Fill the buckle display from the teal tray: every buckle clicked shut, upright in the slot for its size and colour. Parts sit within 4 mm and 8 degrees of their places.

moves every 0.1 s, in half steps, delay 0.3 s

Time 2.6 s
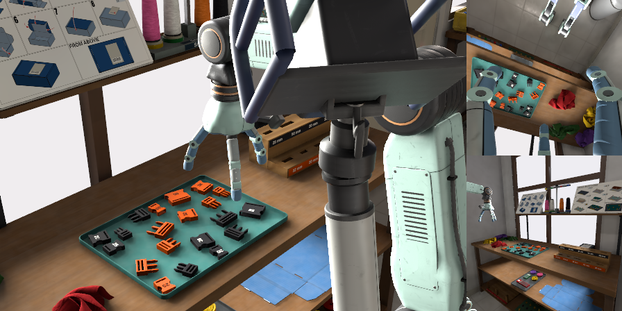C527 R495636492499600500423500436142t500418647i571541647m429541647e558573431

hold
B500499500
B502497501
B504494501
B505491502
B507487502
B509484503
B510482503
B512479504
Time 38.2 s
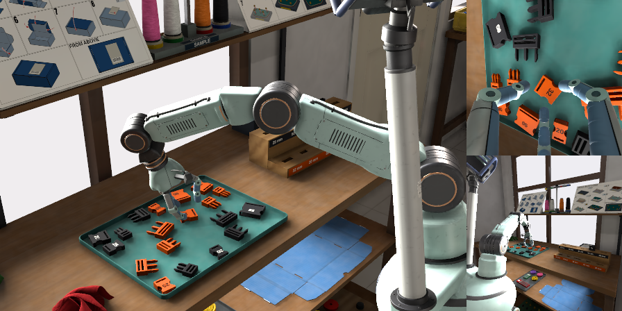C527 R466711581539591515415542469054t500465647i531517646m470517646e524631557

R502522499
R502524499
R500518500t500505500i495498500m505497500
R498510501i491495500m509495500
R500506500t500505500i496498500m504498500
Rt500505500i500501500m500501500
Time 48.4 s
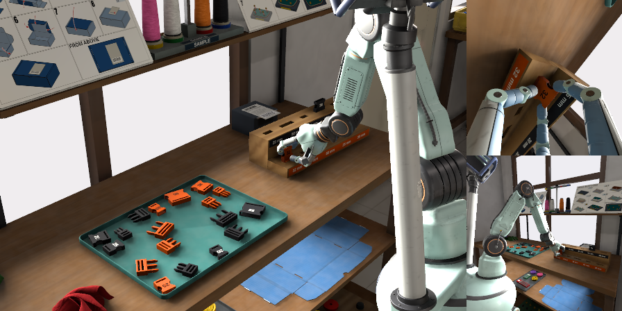C527 R540705648448567553452426548035t500479643i526510646m475510646e583585577

R502498499487500488500
R501498502489500488500
R501500502492500491500
R500502500495500494500
R500502500495500494500
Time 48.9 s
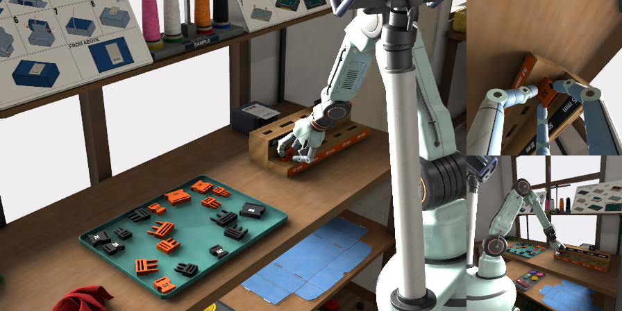C527 R541706647460582541442443558035t500479643i526510646m475510646e583583574

R500502500493500495500
R500502500493500495500
R500502500493500492500
R500500500493500492500
R500500500496502495500
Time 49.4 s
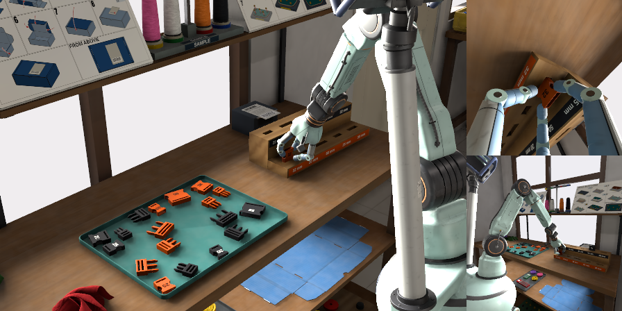C527 R541706647465586536439450561035t500479643i526511646m475510646e583584574

hold
hold
hold
hold
hold
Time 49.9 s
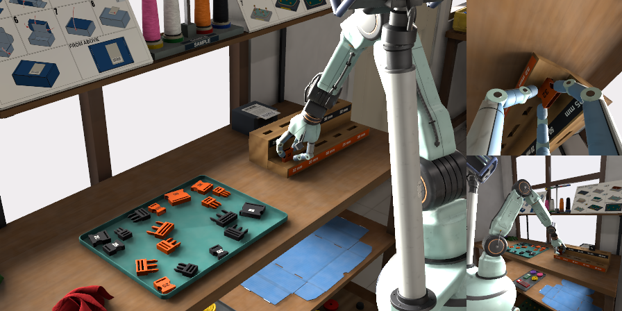C527 R541706647470590532437456564035t500479643i526511646m475510646e582584574

R503502500
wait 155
Ri488497496
Rt500497501i491499497m508499497
Rt500491503i498503500m501503500
Rt500488503i503505501m495506501
R500500500t500490502i503506501m495507501
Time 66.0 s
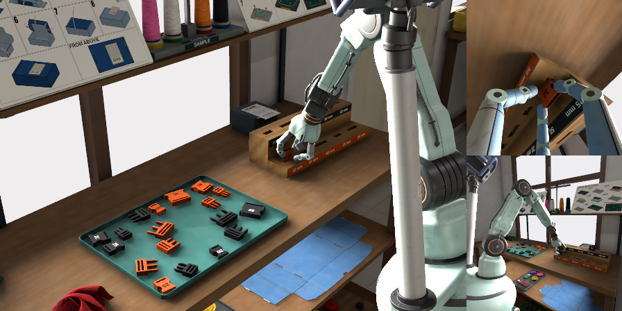C527 R542706647470590532437456564035t500479643i526511646m475510646e582584575

Ri503505500m495506500
Rm498502500
Rt500497501i501501500
R500500500
R500488500503500500500t500496501i499499500
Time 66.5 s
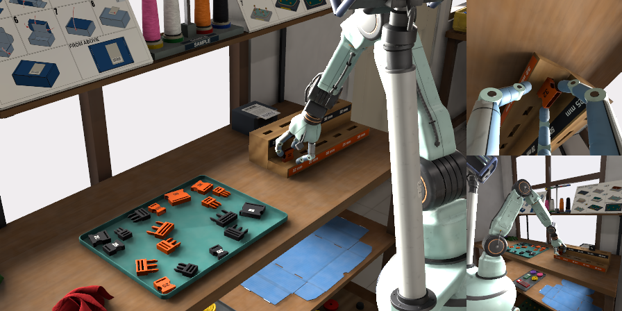C527 R542706647470590532437456564052t500468646i530518647m470518647e582584575

R500474497504498502500
R491460484508492501500t500499500
R482454468513484499500t500506500i496497500m504498500
R469462447517470493500i496497500
R460480431521456487500t500506500i496497500m504498500
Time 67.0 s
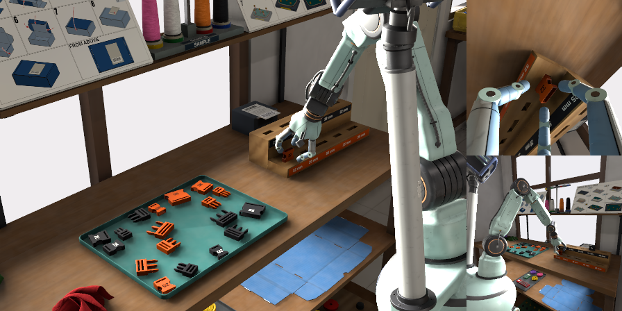C527 R542704647469589533437455563054t500464647i530518647m470517647e583583572

R455492425522448483500t500503499i497498499m503498499
R455496422521446481500t500506498i493496498m507496498
R455498422521446481500t500501500i499500500m501499500
R455500425520448483500
R454502423520446483500
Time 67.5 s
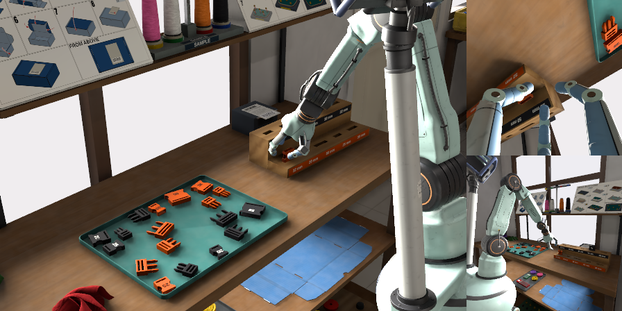C527 R532696630464585538415453526041t500472646i525514646m475515646e586577560

R457504424520446483500t500499500
R457504424521446481500
R455504422521446481500
R455504422520448480500
R454504423521446481500
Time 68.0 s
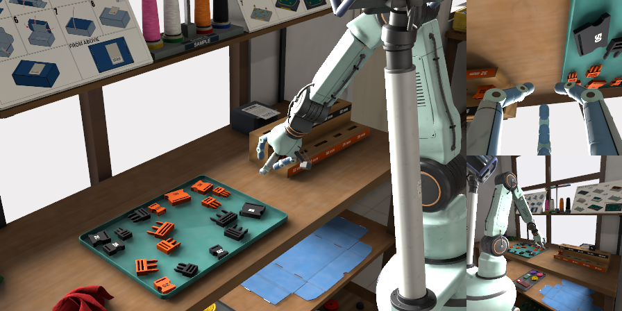C527 R522696611460584536409466477040t500472647i524514646m476514646e588575553

R454506423521444481500
R457508424521446481500
R457508424522446483500
R455508422522446483500
R454510423524446482500
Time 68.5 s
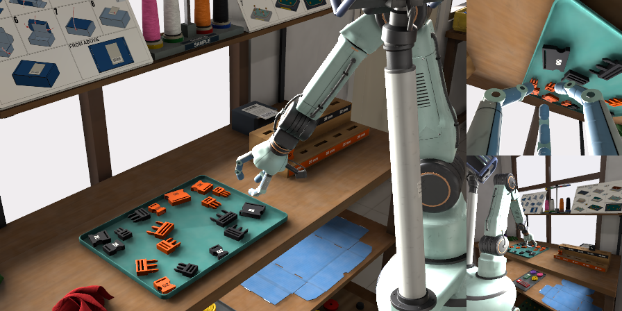C527 R508698587456584532433493426040t500472647i524514646m476514646e585575551

R454512423525446483500
R457512424525446483500
R457512424525448483500
R457516424525448483500
R455518425524450482500
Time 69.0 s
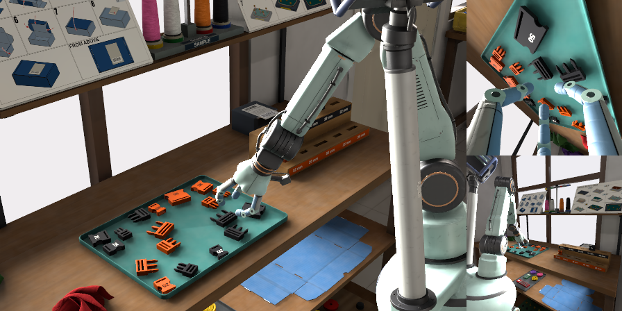C527 R496701566455584529478521405040t500472647i524514646m476514646e577577549

R458520428527450482500
R462522435528452481500
R473520454524462482500
R485518474518474484500
R495512488509486492500
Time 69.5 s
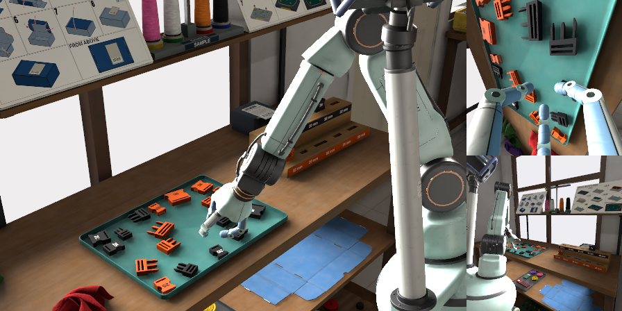C527 R485706545455584529528545415040t500472647i524514646m476514646e564582543

R499504498503494497500
hold
R500500500
hold
R503508500
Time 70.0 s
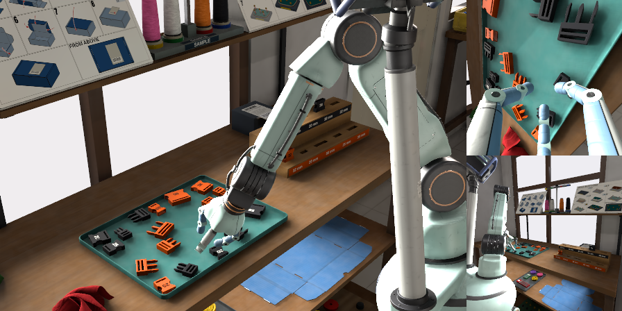C527 R482709540458585532547550427040t500472647i524514646m476514646e557586539

R504516499498502501500
R504516499
R503510500
R500506503
R497504505
R494502508
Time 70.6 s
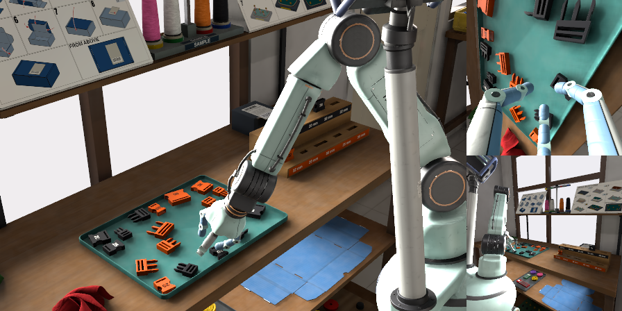C527 R483711540458585531546550426040t500472647i524514646m476514646e556587538

R492502512i503503502
R489502521
R486502526i504504502
R487502525i505504502
R490500519
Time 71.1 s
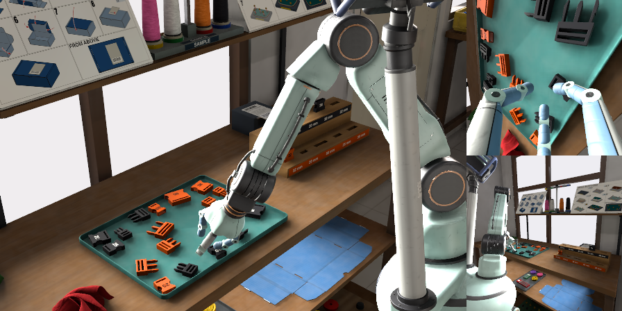C527 R482712541458585531546550426039t500472647i522512645m476514646e555587539

R494490511i506504503
R501480504502500499500
R518482500506500495500i502502501
R534492497511500488500i498499499
R532504494512500484500
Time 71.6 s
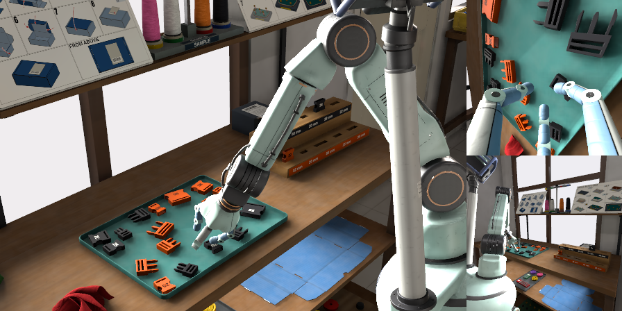C527 R480712546458585531546550426040t500472647i523514646m476514646e555587541

R521514497512500484500i498498499
R510512499508500491500
hold
hold
hold
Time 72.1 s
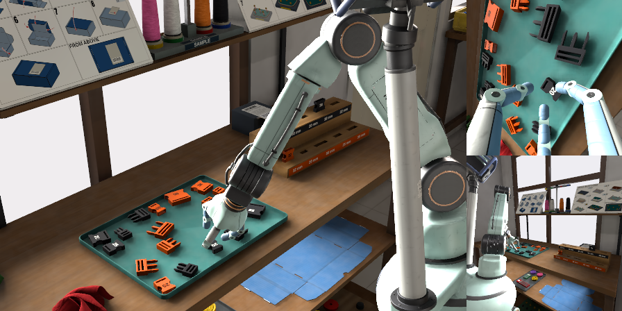C527 R486710546466586539551551431041t500472647i525515647m476514646e556587539

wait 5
R499506498
R500512497500502497500
R500516497
R499516498
R500518500
